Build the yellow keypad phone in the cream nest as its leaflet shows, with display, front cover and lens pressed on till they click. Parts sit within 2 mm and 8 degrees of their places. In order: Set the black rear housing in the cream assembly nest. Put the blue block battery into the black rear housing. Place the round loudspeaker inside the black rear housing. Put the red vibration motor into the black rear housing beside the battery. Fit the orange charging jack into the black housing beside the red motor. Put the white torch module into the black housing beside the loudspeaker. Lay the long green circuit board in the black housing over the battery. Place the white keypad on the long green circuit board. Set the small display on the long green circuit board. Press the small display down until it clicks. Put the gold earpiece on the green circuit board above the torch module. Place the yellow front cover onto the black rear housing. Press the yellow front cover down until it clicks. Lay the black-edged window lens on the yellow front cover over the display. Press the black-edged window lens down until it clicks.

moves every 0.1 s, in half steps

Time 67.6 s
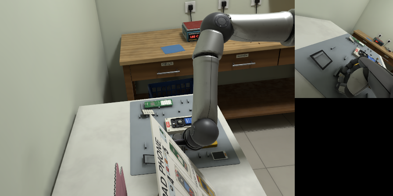C531 R504650410468595497491500600006t515526591i515553592m506536562r492534556e542559438

hold
hold
Rt500504500i500496500
Ri500495500
Rt500504500i500495500
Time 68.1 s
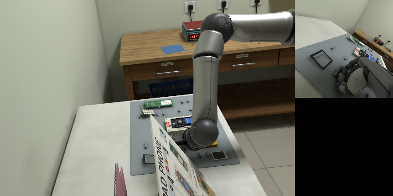C531 R504650410468595497491500600001t515529591i515549592m506536562r492534556e542560438

Rt500503500i501495500
Rt500498500i500499500
Rt500501498i500497498r500500499
Rt501503497i501496497m500500497r500500497
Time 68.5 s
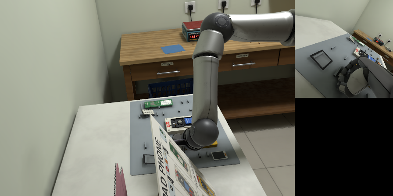C531 R504650410468595497491500600000t515529590i515547592m506536562r492534555e542560438

hold
Rt501505498i501495498
R502492499t500505498m500500497r500500498
R502486499t500504499i500497499r500500498
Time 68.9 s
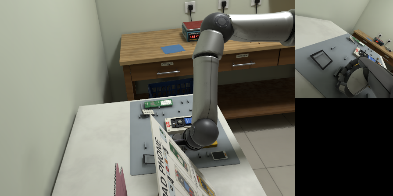C531 R504650410468595497491500600000t515529590i516547592m506536558r492534552e542560438

R502478499t500503499i500498499m500500497r500500498
R502474499m500501499r500501498
R502478499r500501499
hold
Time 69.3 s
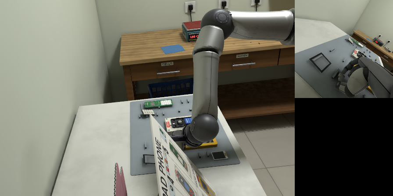C531 R504646410468595497491500600001t515529591i515547592m506537556r492535550e542557439

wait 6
R502498499
hold
hold
R503486503
R503476507500498500500
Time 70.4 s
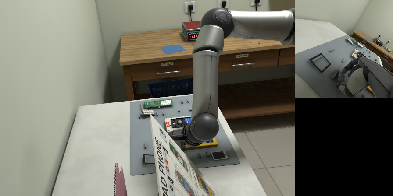C531 R504646410468595497491500600001t515529591i515547592m506537556r492535550e542557439

R504468522501486497500
R506466536504470494500
R504472550505452492500
R505478558507440491500
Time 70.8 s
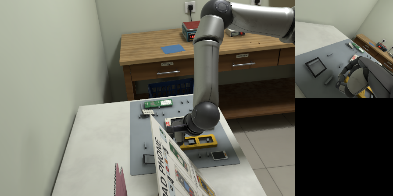C531 R505641415471595494478499598001t515529591i515547592m506537556r492535550e543551446

R507488562507434491500
R507492562505432492500i501496498
R507496562503430492500t500504498m500500499
R507498562502430493500r500501499
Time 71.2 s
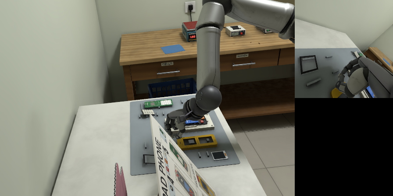C531 R506639425479597488443498582001t515529591i516547592m506537556r492535550e548544460

R507498564500430496500t500505498i500495497m500500498r500501498
R509498563499428496500i501495497m500500498e554490612
R509498561497428497500t501506498r500500498e561500614
R509500561495428498500m500501498e569504611
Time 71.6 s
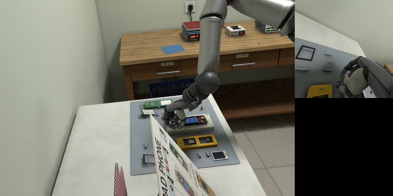C531 R507639435488597481415500553001t514529591i516547592m506537554r492536548e556542477

R507502562494430500500e571510599
R506504560492430501500
R507510557491434504500
R507514551491440504500
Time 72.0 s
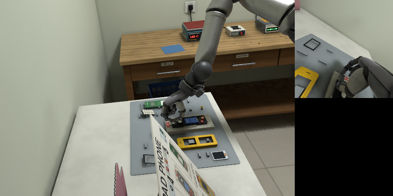C531 R508640444496597474402501521001t515529591i516547592m506538553r492536547e567543491

R506520538491454504500
R505520524494470502500
R502514512
R501508504500494500500t501505497i500496498r500501500
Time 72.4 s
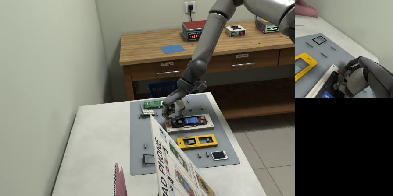C531 R509643450501595469400500496001t515529591i516547592m506538553r492536547e572548497

R500502500500498500500t501503498i500497499m500499501r500500501
Rm500499502r500500502
Rm500499503r500499502
Rr500499502
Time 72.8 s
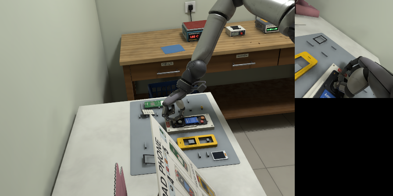C531 R509644450501595469400500495001t515529591i516547592m506537554r492536549e572548497

R502500499
R503504501
R503508501500502500500
R502510499m500500501r500500501
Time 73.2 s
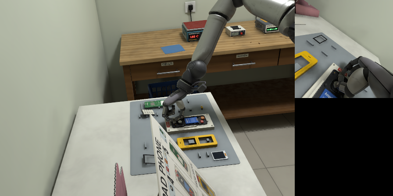C531 R509644451501595469400500495000t515529591i516547592m506537556r492535550e572549498

R499508498
R499506498
R497502497
hold
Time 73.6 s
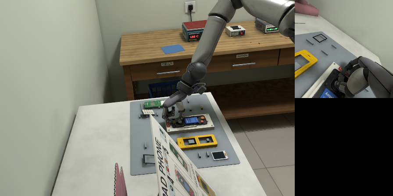C531 R509645451501595469400500495000t515529591i516547592m506537557r492535551e572550498

R498500494
R500500494
hold
R502498495
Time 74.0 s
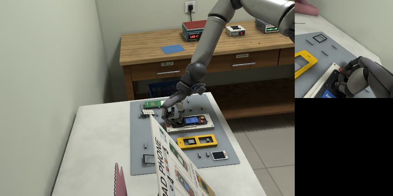C531 R509646450501595469400500495000t515529591i516547592m506537557r492535551e571550498

hold
hold
R501500497
hold
